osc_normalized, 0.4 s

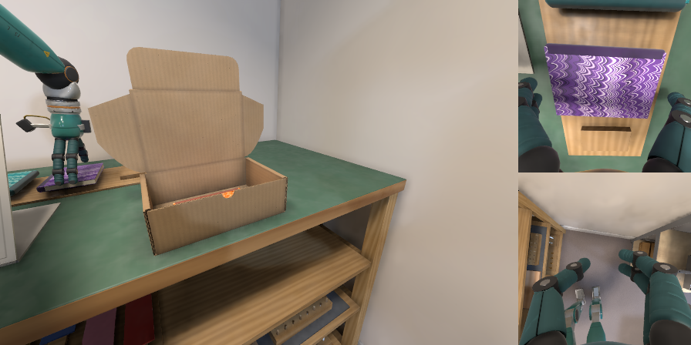R 489 -158 973, 39 -14 -91, -7 -99 13, 40, tips 0 -30 146, 12 28 146, -12 28 147. L 175 754 885, -9 2 -100, 26 97 0, 126, tips 0 95 132, 12 -94 134, -12 -94 134. Base. Head 46 20. Camera 173 67 1066, 65 67 -35, 72 -70 0

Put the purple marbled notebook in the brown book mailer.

[0.000, 0.000, 0.000, 0.000, 0.000, 0.000, 0.36, 0.000, 0.000, 0.000, 0.000, 0.000, 0.000, 0.000, 0.000, 0.000, 0.002, 0.000, -0.019, 0.000, 0.000, 0.000, -1.00, 0.000, -0.013, 0.010, 0.000, 0.010, 0.004, 0.000, 0.016, 0.007, 0.000, 0.000, 0.000, 0.000, 0.000]
